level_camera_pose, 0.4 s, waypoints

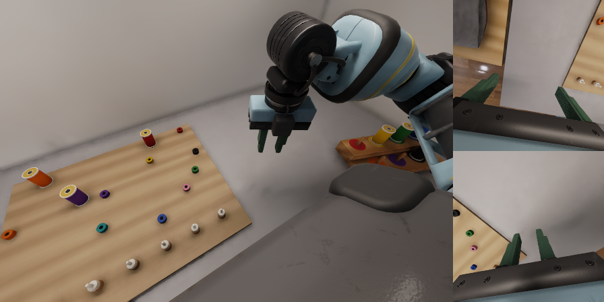R 100 296 262, 1 100 0, 100 -1 -2, 30. L -544 236 -148, 0 100 0, 87 0 50, 110. Base. Head -30 50. Camera 417, 0 77 64, 100 0 0
R525574315501600500600499498030 L364559213500600500587500550110 B500500500 E500500

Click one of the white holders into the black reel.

R498584287500600499600500500030
